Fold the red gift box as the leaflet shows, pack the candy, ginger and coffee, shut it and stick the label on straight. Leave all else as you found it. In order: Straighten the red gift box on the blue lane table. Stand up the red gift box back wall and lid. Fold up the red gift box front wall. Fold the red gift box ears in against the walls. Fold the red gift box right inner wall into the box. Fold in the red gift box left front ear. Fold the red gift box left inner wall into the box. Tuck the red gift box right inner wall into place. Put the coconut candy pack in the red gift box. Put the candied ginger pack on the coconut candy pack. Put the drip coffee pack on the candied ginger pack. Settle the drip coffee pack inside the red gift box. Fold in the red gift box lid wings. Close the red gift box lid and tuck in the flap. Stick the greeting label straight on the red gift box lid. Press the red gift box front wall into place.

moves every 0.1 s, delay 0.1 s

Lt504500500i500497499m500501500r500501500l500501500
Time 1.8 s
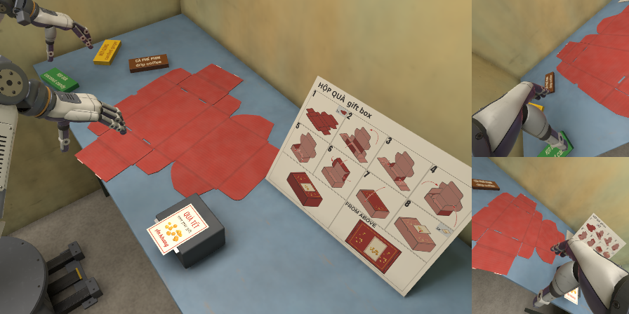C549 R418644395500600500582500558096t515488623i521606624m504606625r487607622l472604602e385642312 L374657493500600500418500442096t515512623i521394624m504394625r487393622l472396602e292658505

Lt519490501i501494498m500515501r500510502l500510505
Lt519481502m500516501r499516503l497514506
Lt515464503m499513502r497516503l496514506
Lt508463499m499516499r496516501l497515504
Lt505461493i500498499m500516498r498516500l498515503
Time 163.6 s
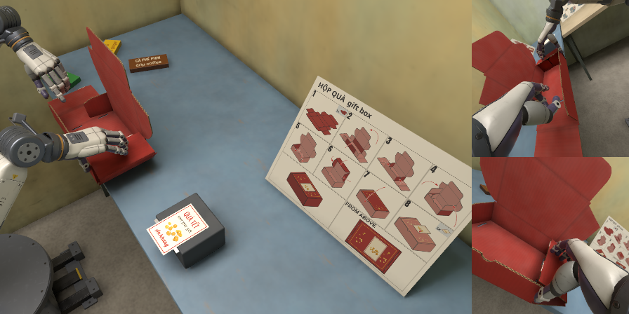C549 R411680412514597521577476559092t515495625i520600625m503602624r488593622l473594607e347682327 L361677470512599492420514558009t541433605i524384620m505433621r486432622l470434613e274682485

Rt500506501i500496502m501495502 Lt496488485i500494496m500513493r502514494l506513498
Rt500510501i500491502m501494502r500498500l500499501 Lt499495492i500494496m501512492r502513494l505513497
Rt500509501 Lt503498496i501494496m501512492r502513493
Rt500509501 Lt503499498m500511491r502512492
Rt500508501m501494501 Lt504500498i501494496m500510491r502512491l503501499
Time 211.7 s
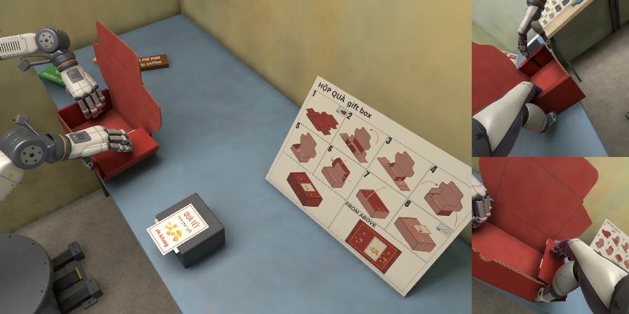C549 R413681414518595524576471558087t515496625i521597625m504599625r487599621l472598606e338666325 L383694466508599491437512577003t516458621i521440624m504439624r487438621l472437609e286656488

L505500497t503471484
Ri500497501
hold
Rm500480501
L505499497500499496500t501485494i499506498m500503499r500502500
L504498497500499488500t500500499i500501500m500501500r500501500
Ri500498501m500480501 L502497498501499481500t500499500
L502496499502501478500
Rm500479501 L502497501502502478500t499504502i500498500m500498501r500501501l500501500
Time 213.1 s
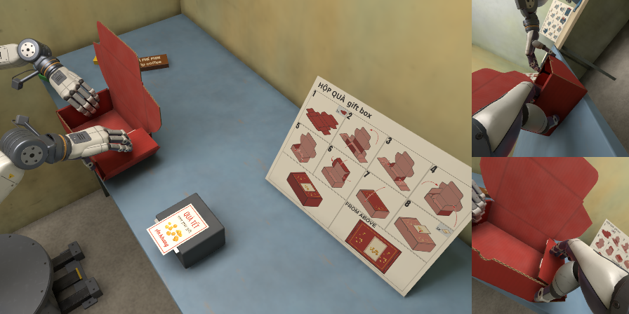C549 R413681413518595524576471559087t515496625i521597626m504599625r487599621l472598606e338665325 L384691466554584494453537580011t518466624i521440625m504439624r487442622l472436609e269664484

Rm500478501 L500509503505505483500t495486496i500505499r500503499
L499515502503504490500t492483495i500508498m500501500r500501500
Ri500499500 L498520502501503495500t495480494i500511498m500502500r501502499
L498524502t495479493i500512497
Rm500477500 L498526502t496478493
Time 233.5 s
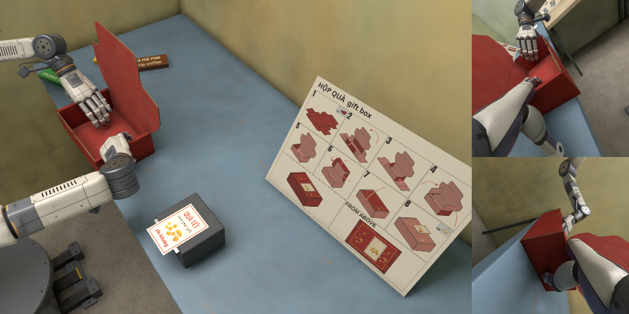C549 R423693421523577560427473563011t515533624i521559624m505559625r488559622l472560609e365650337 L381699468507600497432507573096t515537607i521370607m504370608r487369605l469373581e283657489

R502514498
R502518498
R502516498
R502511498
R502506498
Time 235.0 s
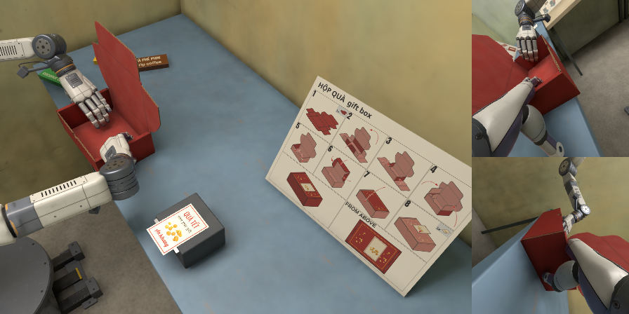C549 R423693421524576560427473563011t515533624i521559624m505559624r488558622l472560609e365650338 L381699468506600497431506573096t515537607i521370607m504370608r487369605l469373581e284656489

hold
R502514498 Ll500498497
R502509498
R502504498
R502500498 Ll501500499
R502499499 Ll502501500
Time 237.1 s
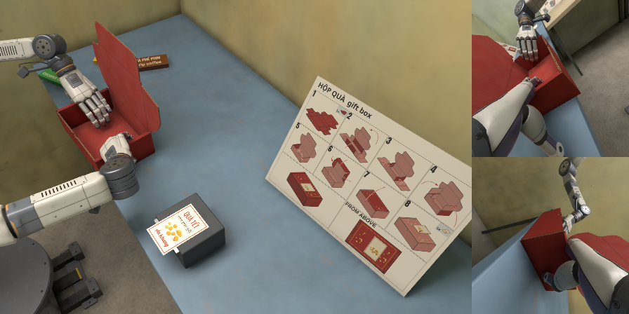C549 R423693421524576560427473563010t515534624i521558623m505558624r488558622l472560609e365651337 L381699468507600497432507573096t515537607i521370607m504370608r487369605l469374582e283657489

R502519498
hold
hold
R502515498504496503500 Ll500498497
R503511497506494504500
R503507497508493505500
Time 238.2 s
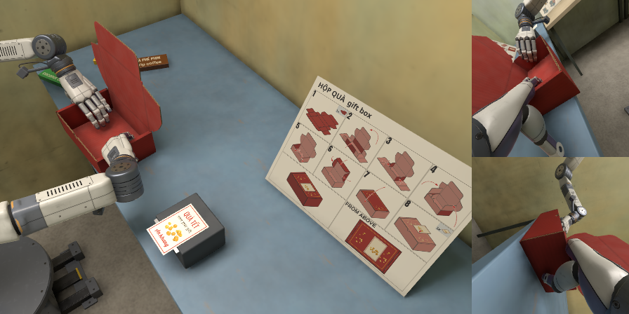C549 R423693422520575563427469560011t515531624i521557623m505557624r488557621l472560609e366650340 L381699467507600497432506573096t515537607i521370607m504370608r487369605l468373580e283657489

Ll502501500
R501515495 Ll502501501
hold
hold
R501507496502495503500t502520494i500494499m500498499r500498499l500499500
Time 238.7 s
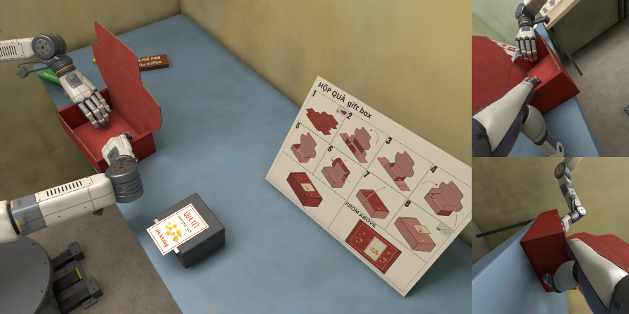C549 R423693422520575563427468560011t515531624i521557622m505557624r488557621l472560609e366650340 L381699467506600497432506573096t515537607i521370607m504370608r487369605l469375583e284656489

R501499496497498503500t501500500i500499500m500499500r500499500l501500500e504496494 Ll501498497
R500496498492500505500t500498500i500501500m500501500r500501500l500502500e506493493
R499494501487503507500l500501500e509491496 Ll500498496
R499497503482504508500i500500499m500500499 Ll500498496
R499501503479505507500
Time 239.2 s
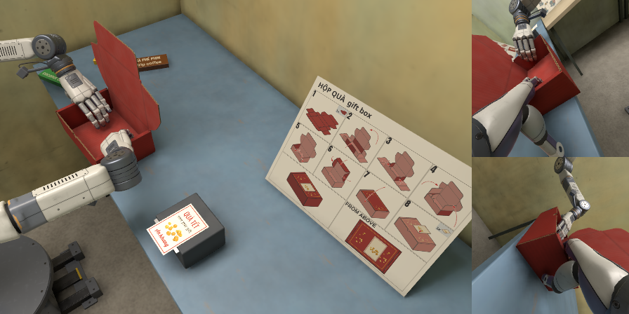C549 R422691421518585550431475568014t514530624i521559623m505559624r488559622l472562609e368648337 L381699467507600497432507573096t515537607i521370607m504370608r487369605l469374582e283657489

R499503503478505506500 Ll500498496
R499505503478504506500t501501500i500504502m499504501r499504500l500503500
R500505504479503506500t501504499i500505502m499502501r499500500l500499500 Ll499498496
R501505504479503506500t501509498i500503501r500504500l500503500
R500506504479502506500t501513497i499498500m500497500r500497500l500497500
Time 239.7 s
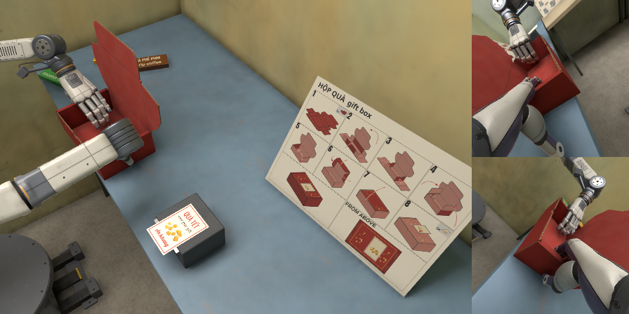C549 R421693420511598515438495578017t515531624i521563624m504562625r487561622l472563609e374642342 L381699467507600497432507573096t515537607i521370607m504370608r487369605l469373581e283657489

R500506504481501505500t501511497m500496499
R500504504488500503500r500498499
R500502504494500502500t502506499r500498499l500498500
Rt502504499i501501500m500499500r500499500
Rt501502500i501502500r500501500
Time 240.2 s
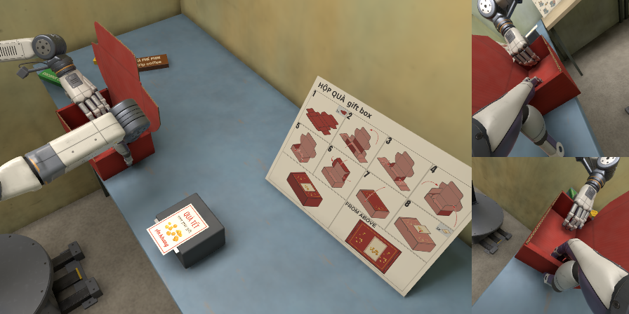C549 R421694420506600493439509579012t514533624i520560624m504560625r487560621l472560609e378636352 L381699467507600497432507573096t515537607i521370607m504370608r487369605l469373581e283657489

Rt501501500i500503501r500501500
R501503502t501506498i500501500r500499500
R502503500t502512496i500497499m501498499r500499500
R503502499500500500500t503516495i500494498m501497499
R503502500m501496498r501498499
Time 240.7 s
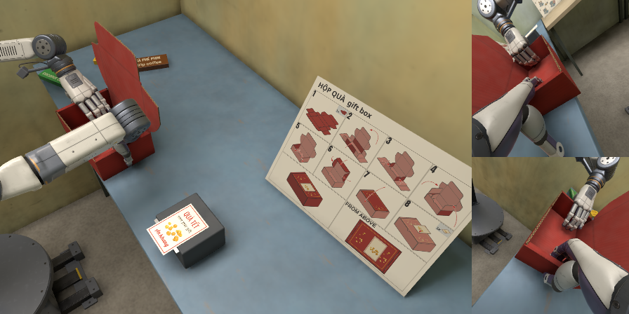C549 R421694420505600493439509579011t514534623i521561624m504560625r487560622l472560609e378636352 L381699467507600497432507573096t515537607i521370607m504370608r487369605l469373581e283657489

R503502500i500496499m500495498r501497499
Rm500494498l500499500
Ri500497499r500499500
hold
Ri499496499l500499500 Ll500499497
Rr500498499
hold
Rt502515495i500494499m500493498
Rt504526488i500489495m500490496r500497499
Rt505530485i500487494m500489495r500496499 Ll500499498
R501502503496500498500t505531485i499486494m501488495l500498500
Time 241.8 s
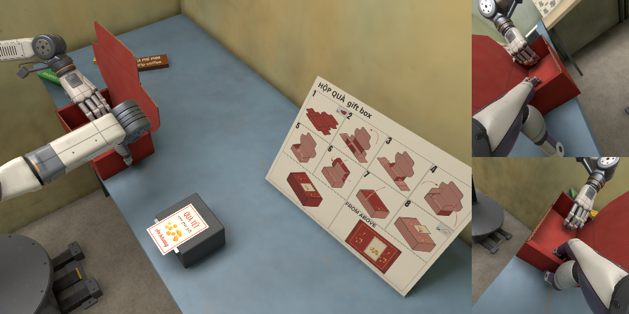C549 R421694419506600493439509579005t515538623i521557624m504558625r488559621l473558609e378636352 L381699467507600497432507573096t515537607i521370607m504370608r487369605l469373581e283657489

R501503504493500495500
R500503504491500493500r501496498
R500503504491501493500t505531484
R500502504491501493500 Ll500498497
R500503504490501493500
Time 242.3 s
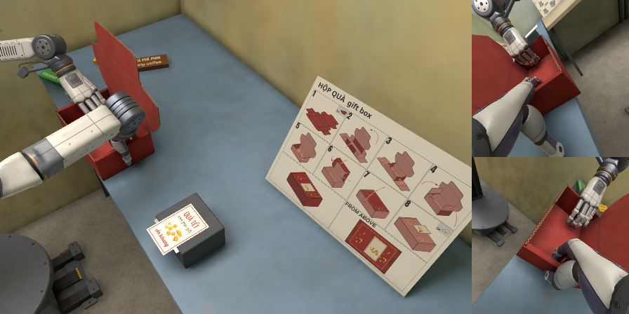C549 R421694419514598483440522577004t515538623i520556623m505557625r488557621l473556609e378635353 L381699467507600497432507573096t515537607i521370607m504370608r487369605l469374581e283657489

R500503504490500493500r500498500
R501503503491500493500 Ll501500499
R501504503
R501504502496501498500
hold
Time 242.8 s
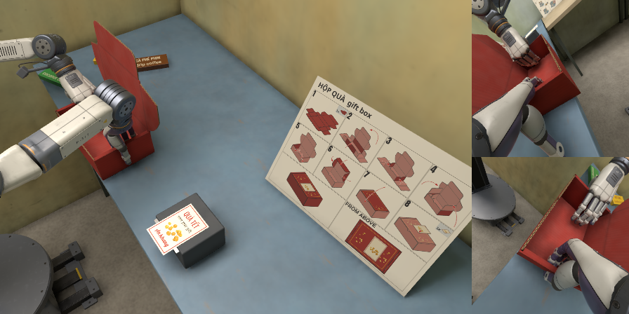C549 R421693420523593472443536574006t515537623i520556623m505558625r488557621l473556609e379635354 L381699468507600497432507573096t515537607i521370607m504370608r487369605l469373581e283657489

R501505502496501498500
Ll500498497
hold
R501504503499501500500t502517494i500493498m500494498 Ll500498497
R501502504504501504500t500499500i500499500m500499500r500499500 Ll500499498
R501501503509501508500t500498500i500502500m500502500r500502500l500502500
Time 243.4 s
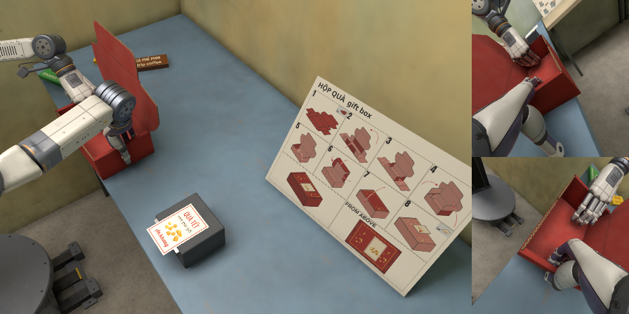C549 R421693420522594473442535574006t515537623i520556623m505558625r488557621l473556609e378635354 L381699468507600497432507573096t515537607i521370607m504370608r487369605l469373580e283657489

R502500502512500510500t500497499i500505500m500505500r500505500l500504500
R503501500515500511500l500504500 Ll501500499
R504500500517500510500i500501500
R505501499518500508500i500498500 Ll500499498
R505501499519499505500t501503500 Ll500498497
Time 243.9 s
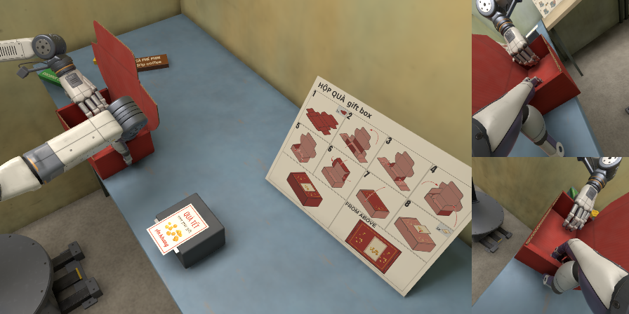C549 R420693420506600495439508579016t515530623i520560623m505562624r488562621l473560609e377637351 L381699468507600497432507573096t515537607i521370607m504370608r487369605l469375583e283657489

R504501499520498502500 Ll500498496
R504500499520498499500
R504500500519498496500 Ll499498496
R503501500518498494500t499503499 Ll499497495
R503501500518497492500
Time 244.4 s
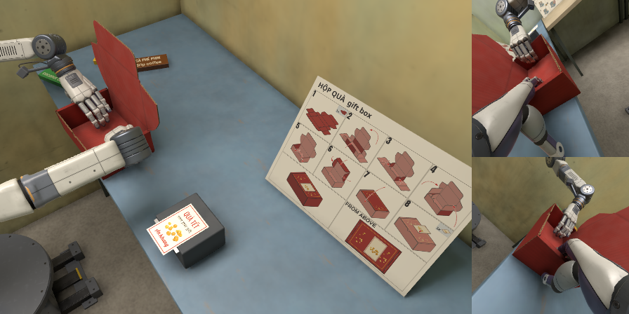C549 R421692420504596529437480575014t516532624i520558623m505562624r488562621l473561609e374642345 L381699468507600497432507573096t515537607i521370607m504370608r487369605l469374582e283657489

R502502500518497491500
R502503500517497489500e488512486
R502504500516497488500
R502506500513498490500
R502510501508499495500t499503499
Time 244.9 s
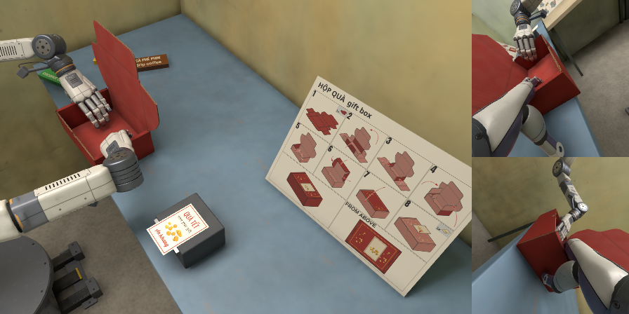C549 R422691421517581556429471564013t516532623i520558623m505562625r488562621l473561609e368648338 L381699468507600496432507573096t515537607i521370607m504370608r487369605l468373580e283657489

R502513501503499498500
R502516501 Ll500499498
R502519500501499500500t499504499
R503522499t500505499i500498500
R503523499 Ll500499498
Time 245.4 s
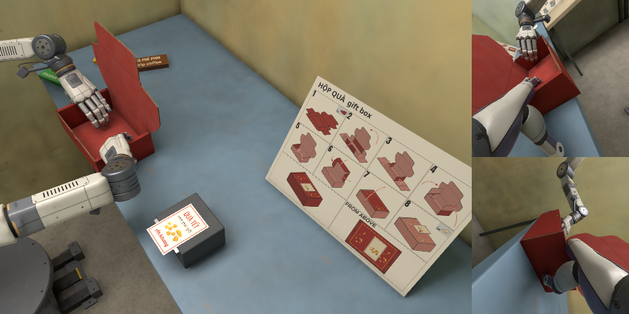C549 R422693421521576562427470561015t514531623i520559624m505562625r488562621l473561609e366650338 L381699467507600497432507573096t515537607i521370607m504370608r487369605l469373580e284657489

Rt501507498
Rt502507498i500497499
R503521498t503508498
Rt504509498i500497499
hold
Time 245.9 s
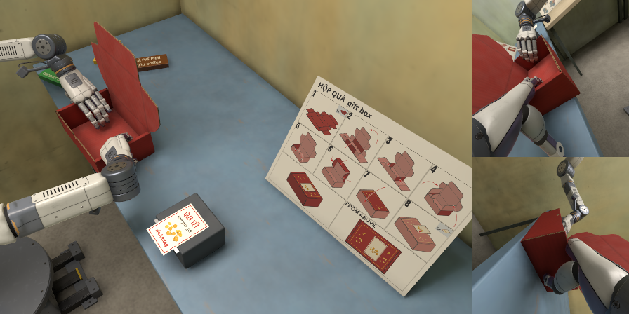C549 R422694421521576561428471562014t513531623i519558624m505562624r488562621l473561609e366650338 L381699467506600497432506573096t515537607i521370607m504370608r487369605l469373581e284656489

Rt503503500i501503501m499501500r500496501
R503519498t502502500i501502501m499500500r500497501
R503511498498498502500t501501500i501500500m500499500r500499500
R504502498493500505500t500499500i499499499m501501500r500504499l500501500
R504497499490501508500t500497500i499501499m501503500r500506499l500504500
R503493500488502509500t500495500i499504500m500506500r500508500l500506500
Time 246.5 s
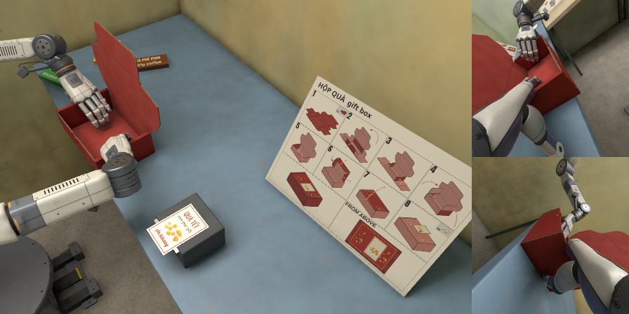C549 R422694420518582555429472565016t513530623i520560624m505562624r488561621l473561609e367649338 L381699467506600497432507573096t515537607i521370607m504370608r487369605l469373581e284657489

R500494501484502510500t501491500i500513501m500510500r500511500l499512500
R499497502481503510500t501492501i501512502m500509501r500510501l500512500
R499501502480503511500t501494501l500510500
R499503501480502511500t501497501
R499504501480501511500i501501500m499501500
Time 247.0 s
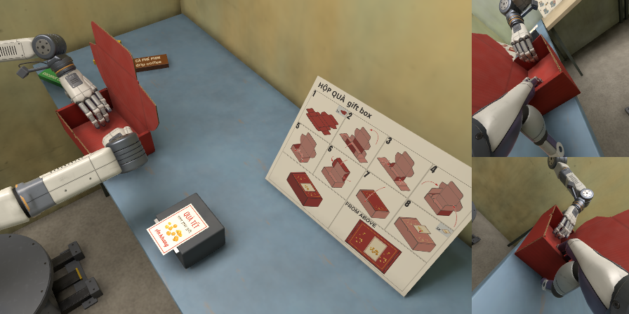C549 R421692419505596528437481575039t514520624i520573626m505573625r488574622l473576609e373643342 L381699468507600497432507573096t515537607i521370607m504370608r487369605l469373581e283657489

R500504501482501510500
R501504502488501507500
hold
hold
hold
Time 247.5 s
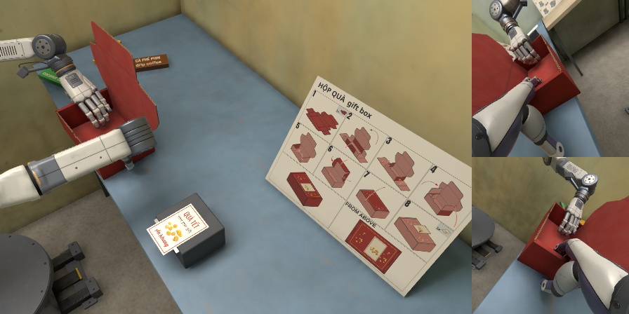C549 R420693418494599508439490579040t514520624i521574625m504574625r488575622l473577609e377637351 L381699468507600497432507573096t515537607i521370607m504370608r487369605l469373581e283657489

hold
Rt501494500i500506500m500506500r500506500l500506500
Rt501482500i500518500m500518500r500518500l500517498
Rt501474500i500529499m500526500r500524501l499525494
Rt500467495i500535493m500533496r500535494l499527488
Rt500469490i500532486m500538485r500535487l498528480
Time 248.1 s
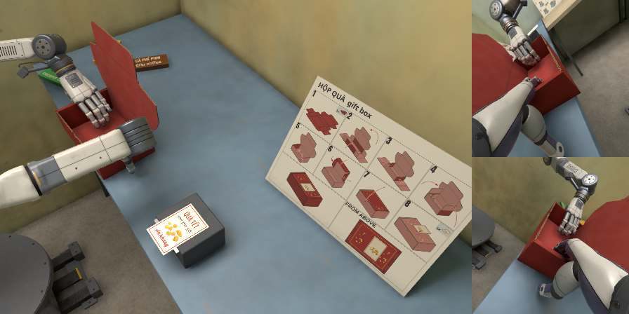C549 R420693418494599508439490579071t515505625i521591626m504590626r488590623l472593607e377637351 L381699468507600497431507572096t515537607i521370607m504370608r487369605l469373581e283657489

Rt501469482i500526484m500526486r500530483l498523480
Rt497480486
Rt500489491i500509492m500508493r500508493 Ll500499498
Ri500504497r500503497
Rt501497496
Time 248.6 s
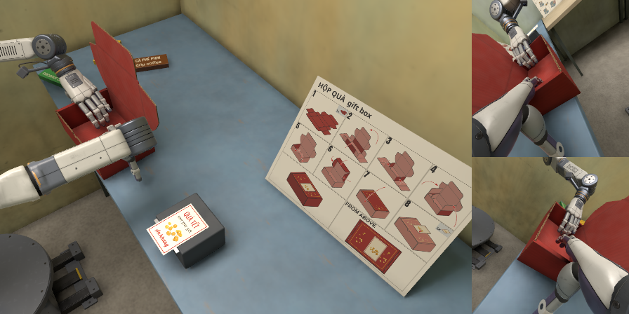C549 R420693418494599509439490579096t514466609i521628609m504626611r488629606l470624585e377637351 L381699468507600497431507572096t515537607i521370607m504370608r487369605l469373581e283657489

Rt500499498
R505506499498501499500
R508510496496503498500
R510512494496504498500 Ll499498497
R509513494496504498500
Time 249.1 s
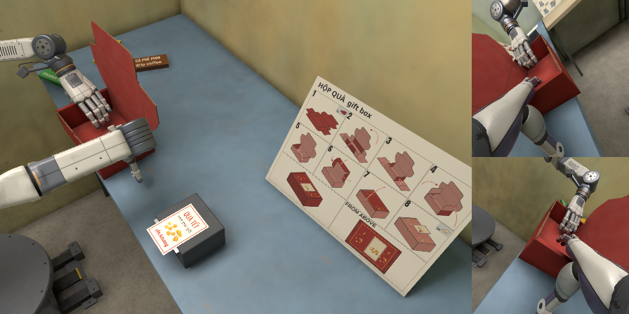C549 R421694417496600506440492580096t515463606i521630607m503630608r488631604l469625584e377637350 L381699468507600497432507573096t515537607i521370607m504370608r487369605l469374582e283657489

R507516497497502498500
R504519499
R502523500 Ll500500499
R502527498
R501527497 Ll501501500
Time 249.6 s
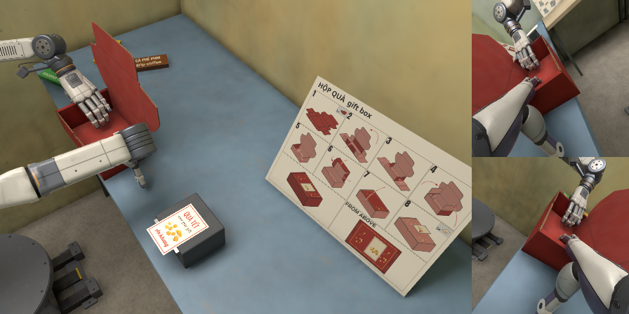C549 R423698416500600505442496582096t515464606i521630607m503630608r488631604l469626583e377637351 L381699467506600497431507572096t515537607i521370607m504370608r487369605l468372580e284657489

R501525496 Ll501500500
R501522495
R501519495 Ll500499498
hold
R501519496
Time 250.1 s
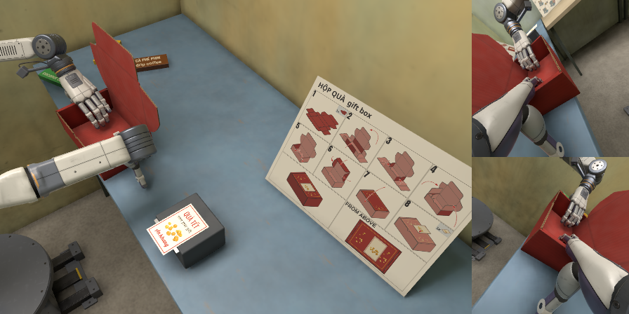C549 R423699417501600507442495581096t515464606i521630607m503630608r488631604l469626583e377638351 L381699467506600497431506573096t515537607i521370607m504370608r487369605l469374582e284656489

Ll500498497
Ll499498496
hold
R501517496 L498515503
R501514496 L498512503
R502513496496502503500 L500511504499500503500
R502513495496503503500 L502511505499501502500
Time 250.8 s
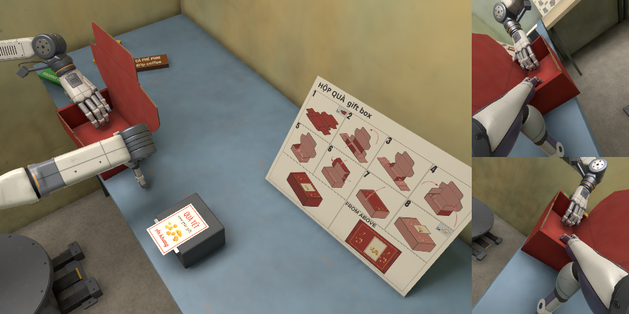C549 R423698416501600506442496582096t515464606i521630607m503630608r488631604l469626583e377638351 L381699467506600497432506573096t515537607i521370607m504370608r487369605l469373581e284657489

R503513494497505503500l501499502 L507511506499503502500
R504513492497506503500 L512511507499505502500
R506514490497508503500 L518511508499506503500
R506514489497510503500e499502489 L521511508499507503500
R506514488498511504500 L523511508499508503500
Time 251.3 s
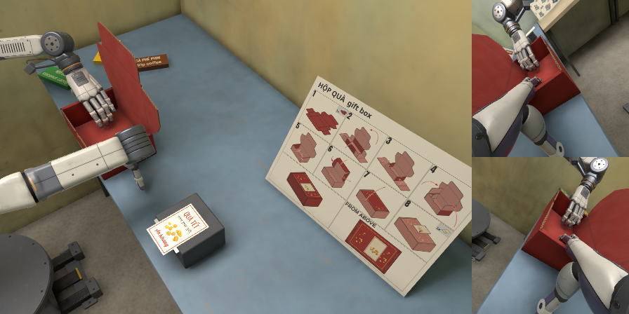C549 R424698415502600505449497586096t515464606i521630607m503630608r488631604l469625583e376639348 L385699470506600497437506578096t515537607i521370607m504370608r487369605l469374582e289654489

R507514488498511504500 L525511507499509503500l499498496
R506514489498510504500 L524511507499509503500
R506514490498509503500 L520511506500507503500
R505514491498508503500 L516511505500505503500
R504514492498506504500 L512511503500504503500
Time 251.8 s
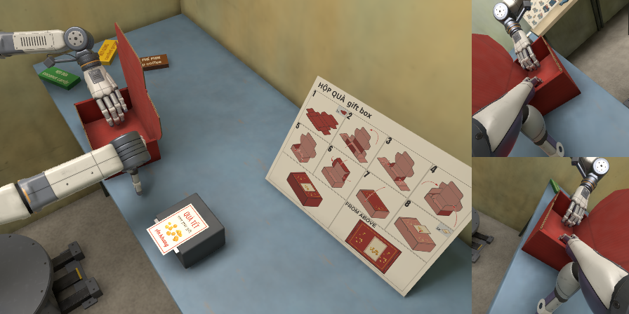C549 R426698413502600504461497592096t515464606i521630607m503630608r488631604l469625583e375640342 L395699472505600496449507586096t515537607i521370607m504370608r487369605l469373581e304646486

R504514492498504504500 L509511502
hold
L502511502500500503500
hold
hold
R502500495t500504505i500493506m501494506r500494505l500500501 L502497502t500496504i500506506m500506506r500506505l500500499
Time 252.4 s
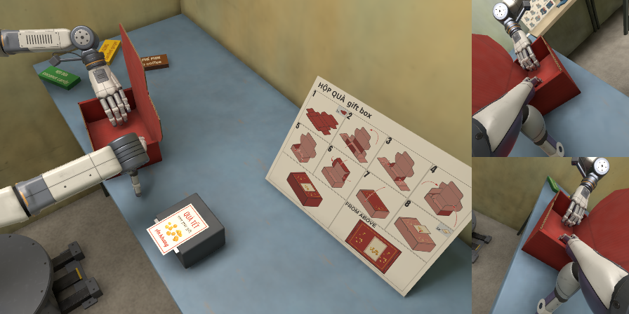C549 R426698412502600504464497593096t515464606i521630607m503630608r488631604l469625583e374641341 L398699472505600495452507588096t515537607i521370607m504370608r487369605l469373581e309643485

R502485495t500512510i500487510m501488510r500488510 L502482502t500488509i500512510m500512510r500512510l501501502
R501465500i500486510 L503463500i500512510m500512510r500512510
R496448507501502502500t500510507i500486509m500488509r500489509l500501499 L500449498t500490507i500513509m500513509r500512509
R489442508503503501500t500506504i500488508m500488508r500488508 L494443501500498501500t500494504i500513508m500513508r500513508
R485446506505506501500i500489506m500488507r500488507 L489445506501496501500i500513507m500513506r500513506
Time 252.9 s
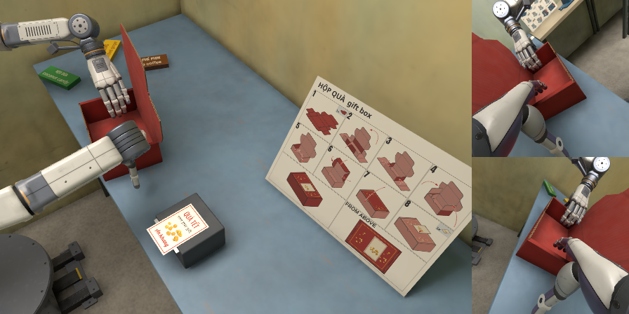C549 R426687412499600503466497594096t515475615i521616618m504618618r488619614l470624585e376639337 L399687472503600496452505587096t515525615i521383617m504382619r487382615l469375583e308641488

R479457499512515502500t500504502i500488505m500487504r500487505 L482452514503492502500t500496502i500506503m500506503r500506503
R471468493519524503500t500504502i500487503m500488502r500487502 L478461518503490503500t500496502i500505502m500505501r500505501
R464473488523529504500t500506504i500492501m500489501r500489501e456523436 L482476513502493503500t500494503m500502501r500502501
R463473488524528503500t500508504i500488500m500487500r500489500e453518441 L491489505t500492504
R475482492516518502500t500508504i500489500m500488500r500489500 Lt500493504
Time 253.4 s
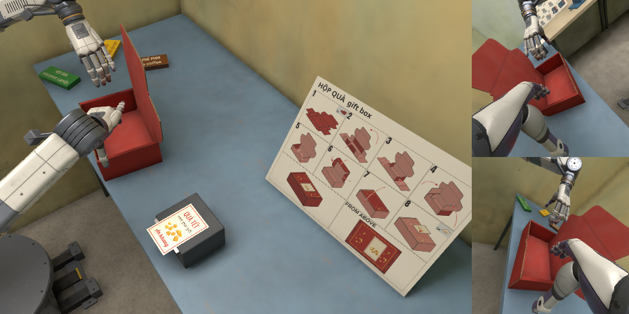C549 R415666412501597525494475597096t515482620i521597626m504599625r488599622l469625583e366643317 L390665479501600500442501581096t515518620i521395624m504395625r487394621l469375583e301639497

R490494497507507501500t500513503i500489500m500489500r500489500 Lt500495501i500504501m500503500l500500501
Rt500511502i500495500m500495500r500496500 L502503501t500501500i500500501m500501500l501504505
R501503501501500501500t500513501i500497500m500496500r500496500 L501503501500500500500t500499501l503518518
R500501500t500510500i500499500 L500501500m500499500l502521518
hold
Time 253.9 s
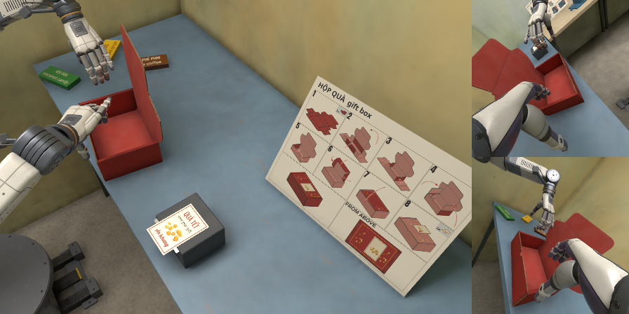C549 R409661411504592539510461592073t515498625i521585625m504586625r488587622l469625583e358646307 L390664479500600500442500581096t515513623i521397625m504397625r487395622l470380590e301639497

Rt500504498
Rt500499500i500498500m500499500l500499501
R499500499t501512500i500492499m500496499 L499499500
Rt500504500i500498500m500499500l502491510
R499499498t501515500i500495500m500497500l502481517
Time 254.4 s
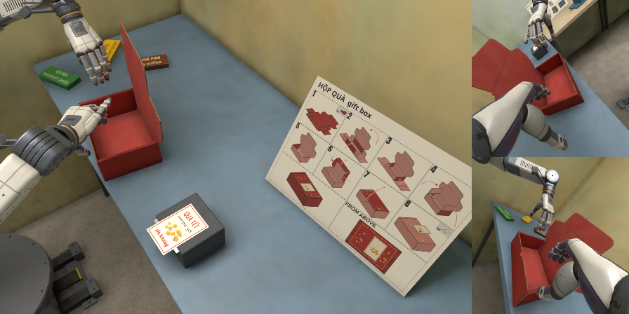C549 R408661410504592539510461591062t515506625i521582625m504583625r488585622l469624584e358646307 L390664479500600500442500581096t515511623i521396625m504396625r487395622l472400605e301639497

Rt500498500i500505501m500503501l502479518
R500500500i500504500l502470517 L500500500
Rl501479510
Rl500488505
Rl500495501 L499501500500498501500
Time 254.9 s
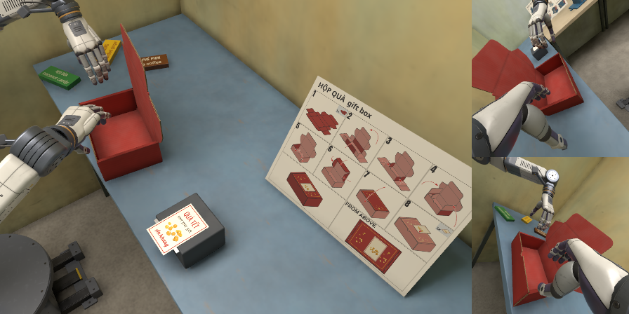C549 R408660410504592539510461591059t515510625i521583626m504584626r488585622l472592608e357646307 L390664479500600500442500581096t515511623i521396625m504396625r487395622l472400605e301639497

L497505501501495502500e497506497
L495510502502490503500e494511494
L493514504503485505500e491516491
L490518507503478506500e487520489
L487521509503472506500e483524486
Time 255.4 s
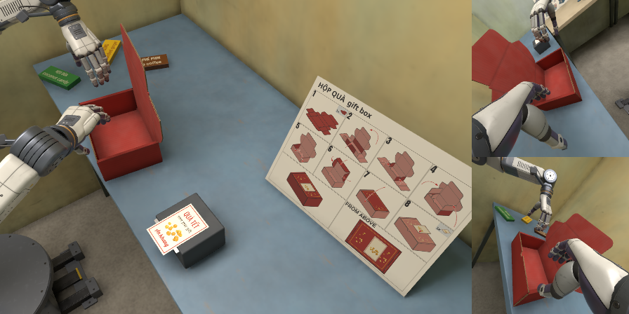C549 R408660410504592539510461591060t515509625i521584625m504584626r488585622l472587609e357646307 L388667479496600502432496573096t515511623i521396625m504396625r487395622l472400605e299643495

L485521513503467506500e479527483
L481521517503462505500e477528480
L477521522503457504500e473529478
L473519527503453503500e470528476
L469517532504451501500e469526475
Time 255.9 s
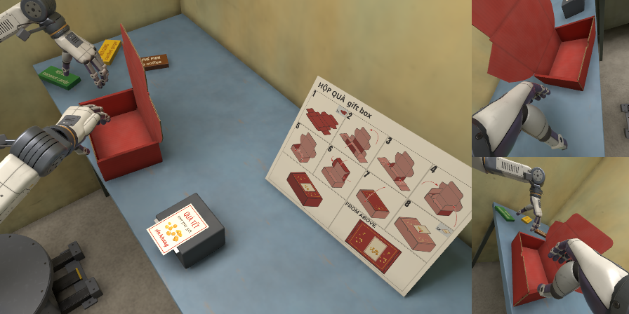C549 R408660410504592539510461591060t515509625i521584625m504584626r488585622l472587609e357646307 L379677487485599500404486523096t515511623i521396625m504396625r487395622l472400605e288656487

L464514535504450499500e468523475
L461510536504452497500e467520476
L459506535505455495500e469517478
L459504533506460495500e472513480
L462502529505465495500
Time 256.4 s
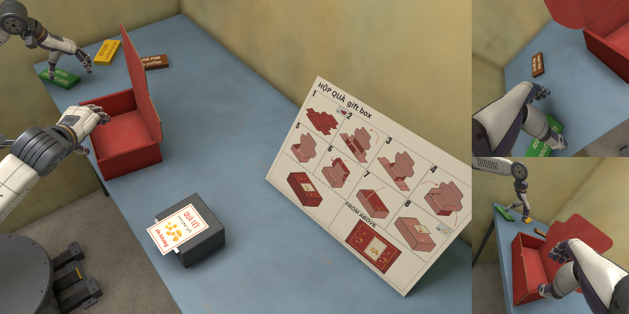C549 R408660410504592539510461591060t515509625i521584625m504584626r488585622l472587609e357646307 L362683503491599495418490444096t515511623i521396625m504396625r487395622l472400605e273667475

L468500523505472496500
L476499516504480497500
L486499509503489498500
L494500504
L499500501500499500500
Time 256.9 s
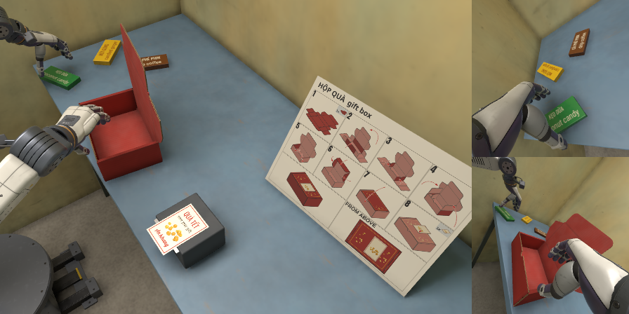C549 R408660410504592539510461591060t515509625i521584625m504584626r488585622l472587609e357646307 L347683514500600500449500414096t515511623i521396625m504396625r487395622l472400605e264670468

hold
hold
L499513501500499500500t500498501i500507501m500506500r500505500l500506503e493500503
L497525502500498500500t500492501i500515501m500512500r500511500l500512505e487501502
L496531502m500512500r500511500l500512504e486501499
